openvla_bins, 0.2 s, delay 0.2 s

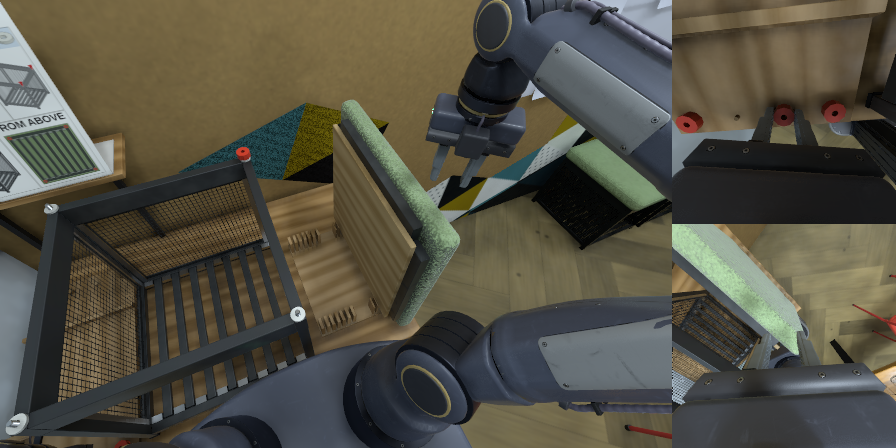R 182 -78 490, -1 55 83, 95 26 -16, 36. L -550 525 677, 0 57 82, 98 -17 12, 29. Base. Camera 881, 0 -58 -82

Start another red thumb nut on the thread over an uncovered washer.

128 128 128 128 128 128 83 128 112 107 128 122 118 54 128 128 128
